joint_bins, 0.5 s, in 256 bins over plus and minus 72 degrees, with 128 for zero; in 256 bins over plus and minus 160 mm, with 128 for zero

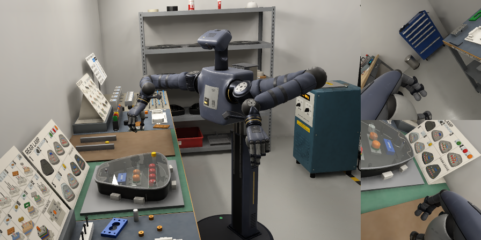R joints 81 63 -80 132 57 -72 57, 466 -187 141, 0 0 -100, 97 26 0, 28, tips 15 25 125, 24 69 126, 6 68 125, -9 41 65, -21 39 59. L joints 51 121 -62 132 49 -68 94, 331 572 183, 9 17 -98, -49 -85 -19, 27, tips 15 -26 124, 23 -68 126, 6 -67 126, -10 -40 66, -21 -39 60. Torso joints 702. Base. Camera 1181 1516 734, -48 -83 -29, -86 51 -4

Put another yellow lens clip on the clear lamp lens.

128 128 128 128 128 129 128 75 128 128 128 128 128 128 128 128 128 128 128 128 128 128 128 128 129 128 128 128 128 128 71 128 128 128 128 128 128 128 128 128 128 128 128 128 128 128 128 128 128 151
